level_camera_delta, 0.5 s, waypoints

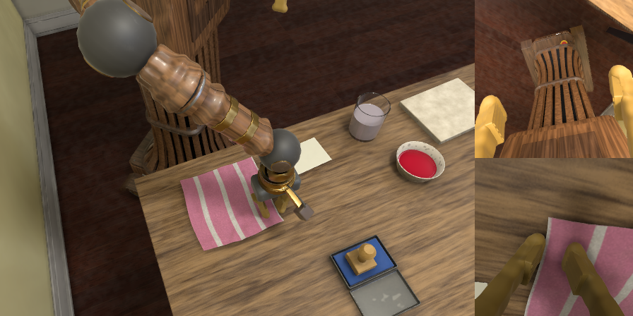R 58 693 352, 0 100 0, -94 0 -33, 19. L 97 415 714, 0 100 0, -38 0 -92, 100. Camera 709, -2 82 57, 100 3 0

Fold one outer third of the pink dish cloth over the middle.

R493504497500500500490 L500500500
